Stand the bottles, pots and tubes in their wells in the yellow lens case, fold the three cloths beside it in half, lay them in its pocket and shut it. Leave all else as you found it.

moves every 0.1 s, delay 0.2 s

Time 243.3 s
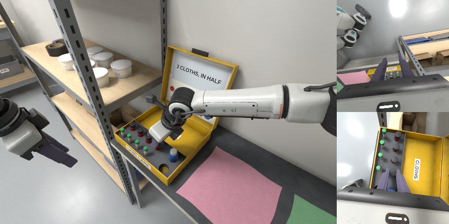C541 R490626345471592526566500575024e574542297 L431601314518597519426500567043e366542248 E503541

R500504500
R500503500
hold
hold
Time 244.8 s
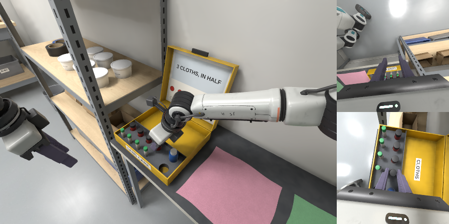C541 R490628345471592526566500575030e574542296 L431601314518597519426500567043e366542248 E503541

R507466499
R523472496499503500500e522479494
R540483493499506500503
R549492492500507500500
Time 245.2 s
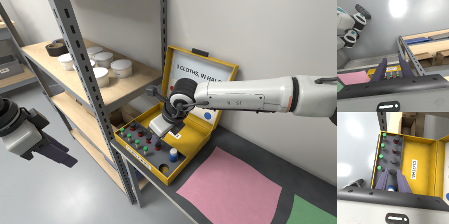C541 R492615345471592526567500574030e580534295 L432601314518597519426500567043e366542248 E503541

R551497491499506499500
R551500491499506499500
R551501491499507499500
R551500491499507499500e536497476
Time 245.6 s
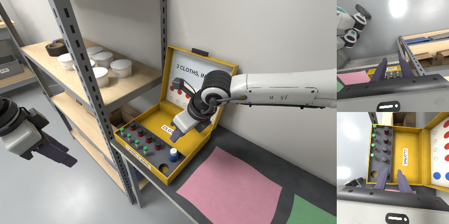C541 R514611341474592529574500567033e599531287 L431600314518597519426500567043e366542248 E503541

R551499491499507499500e535496473
R551499491499507499503e533497471
R550500490499507499500
R550499488499507499500
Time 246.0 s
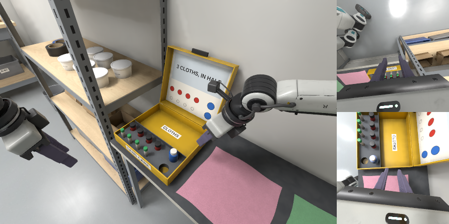C541 R536611337478593531581500559033e615530275 L431601314518596519426500567043e366542248 E503541

R550499486499507500500
R549499484499508500500
R548500482499508499503
R547499481499508499500e520502459
